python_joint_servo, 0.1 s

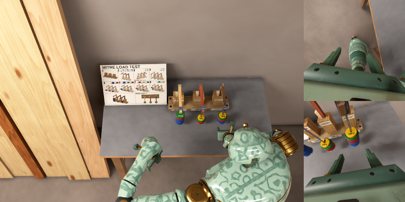R joints 19 31 -63 133 42 -151 -32, 346 -188 157, 62 -37 -70, -50 -87 1, 66. L joints 93 71 -86 130 135 -118 -57, 332 300 313, -7 1 -100, 41 -91 -4, 78. Torso joints 421. Base. Camera -175 514 1961, 44 -21 -87, -50 -87 -5
right.servo_j([0.330, 0.535, -1.108, 2.317, 0.740, -2.637, -0.560])
right.gripper.move(0.066)
left.servo_j([1.632, 1.246, -1.495, 2.264, 2.363, -2.055, -1.002])
left.gripper.move(0.078)
torso.move(0.421)
base.move(0.000, 0.000, 0.000)

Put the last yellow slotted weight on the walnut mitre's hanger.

finish()
